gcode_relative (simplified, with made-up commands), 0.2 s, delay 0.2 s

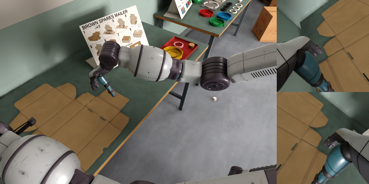R 831 69 849, -22 0 -98, 98 0 -22, 119, tips 21 -14 152, 30 130 154, 6 130 155. L 827 501 853, -21 -1 -98, -98 -1 21, 119, tips 21 14 152, 30 -130 154, 6 -130 154. Base. Camera 296 481 1540, 41 -54 -74, -80 -60 0

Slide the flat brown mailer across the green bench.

T1 G91 G1 X0.0 Y0.3 Z-14.9
T2 G91 G1 X-0.6 Y0.1 Z-14.3
